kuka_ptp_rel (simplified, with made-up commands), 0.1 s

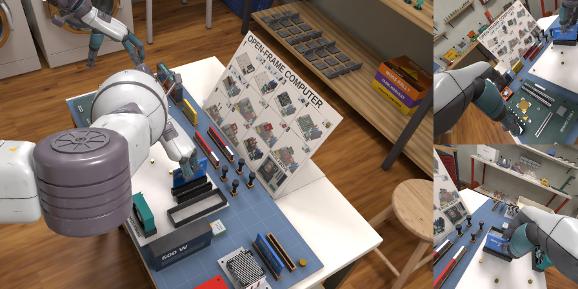R joints 119 27 -116 99 -116 99 -18, 755 -155 112, 23 -4 -97, 11 -99 6, 1, tips 22 46 152, 29 68 154, 6 68 154. L joints 112 67 -98 120 58 -53 46, 679 250 178, 1 0 -100, -95 31 -1, 119, tips 22 14 152, 30 -130 154, 6 -130 154. Torso joints 471. Camera 501 -738 926, 33 58 -75, 91 -41 8

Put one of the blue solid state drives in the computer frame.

R: PTP_REL {A1 -0.15, A2 -0.31, A3 0.23, A4 -0.96, A5 0.99, A6 0.10, A7 -1.34}
R: GRIP(0.0)
L: PTP_REL {A1 -0.02, A2 -0.02, A3 -0.01, A4 -0.07, A5 0.03, A6 0.04, A7 -0.05}
